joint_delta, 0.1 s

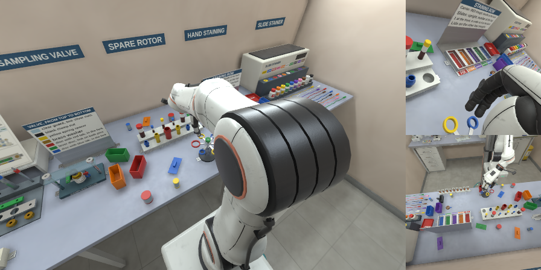R joints 11 -6 124 -59 57 64, 508 -192 167, -3 -4 -100, 43 -90 3, 50, tips 21 31 177, 34 101 178, 9 102 178, -14 58 90, -31 56 83. Torso joints 433. Base. Head -32 45. Camera 10 113 702, 60 -37 -70, -52 -85 0

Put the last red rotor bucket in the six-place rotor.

R461547461505489515499t500500500i500500500m500500500r500500503l501500501 B500500500
